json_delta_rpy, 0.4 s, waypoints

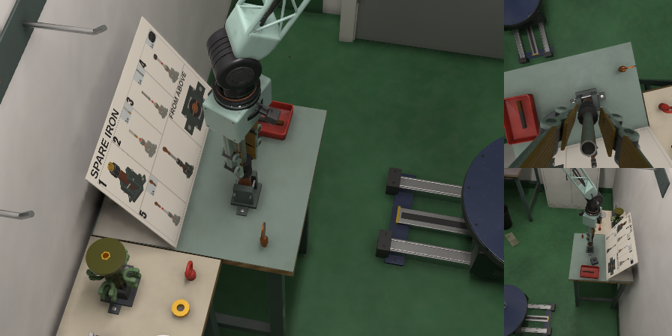R 779 390 163, 0 0 -100, 36 93 0, 43. Camera 502 1275 1675, 14 -49 -86, -98 -21 -4

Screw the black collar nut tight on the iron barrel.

{"arm": {"position": {"x": 0.1, "y": -0.2, "z": -0.8}, "rotation": {"roll": 0.0, "pitch": 0.1, "yaw": 0.0}, "grip": 0.14}}
